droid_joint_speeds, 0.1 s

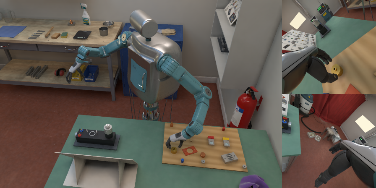R joints 29 47 -16 118 40 -90 31, 472 -315 249, 0 0 -100, 100 0 0, 96, tips 15 -12 123, 21 106 124, 4 106 125. L joints -42 27 49 106 83 -75 -73, 169 489 65, 0 0 -100, -81 58 0, 46, tips 15 -16 125, 24 -77 126, 7 -77 125. Torso joints 447. Base. Camera 866 1157 1283, -43 -64 -64, -83 56 -1

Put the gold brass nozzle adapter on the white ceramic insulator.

[0.00, 0.00, 0.00, 0.00, 0.00, 0.00, 0.00, 0.00, 0.000, 0.000, 0.000, 0.000, 0.000, 0.000, 0.000, 0.000, 0.000, 0.10, -0.04, -0.16, -0.22, -0.07, 0.12, -0.18, 0.52, 0.000, 0.000, 0.000, 0.000, 0.000, 0.000, 0.000, 0.000, 0.000, 0.000, 0.000, 0.000, 0.00]
